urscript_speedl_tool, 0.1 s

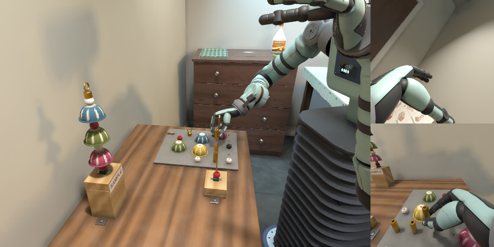R 104 418 745, -30 67 -68, -91 0 41, 1, tips 12 30 105, 13 49 106, 5 37 55. L 98 8 307, -98 -1 20, 19 34 92, 81, tips 13 10 103, 18 -89 104, 3 -90 105. Base. Camera 483, -1 45 89, 100 1 0

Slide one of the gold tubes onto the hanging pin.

speedl(in_tool([0.217, -0.034, -0.021, 0.00, 0.00, 0.00]), a=5) # right
rq_move(255) # right
set_thumb([0.000, 0.000, 0.000]) # right
set_index([0.000, 0.000, 0.000]) # right
set_middle([0.000, 0.000, 0.000]) # right
speedl(in_tool([0.000, 0.000, 0.000, 0.00, 0.00, 0.00]), a=5) # left
rq_move(0) # left
set_thumb([0.000, 0.000, 0.000]) # left
set_index([0.000, 0.000, 0.000]) # left
set_middle([0.000, 0.000, 0.000]) # left
set_base([0.000, 0.000, 0.00])
